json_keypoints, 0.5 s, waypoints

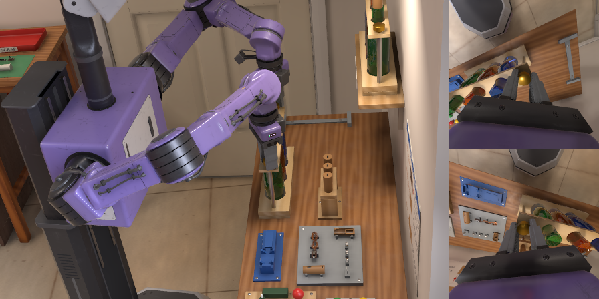R 422 52 177, 0 0 -100, -54 84 0, 25. L 394 285 179, 0 0 -100, 45 89 0, 26. Base. Camera 794 -1325 1288, -26 76 -60, 96 23 -13
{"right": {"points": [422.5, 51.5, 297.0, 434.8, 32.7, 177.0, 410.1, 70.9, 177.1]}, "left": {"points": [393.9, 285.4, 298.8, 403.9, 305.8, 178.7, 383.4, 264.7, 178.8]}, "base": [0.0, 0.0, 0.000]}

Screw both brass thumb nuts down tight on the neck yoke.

{"right": {"points": [422.2, 51.9, 297.8, 417.3, 43.2, 177.8, 427.5, 60.9, 177.9]}, "left": {"points": [394.4, 285.3, 298.6, 404.2, 284.8, 178.6, 384.2, 284.4, 178.7]}}
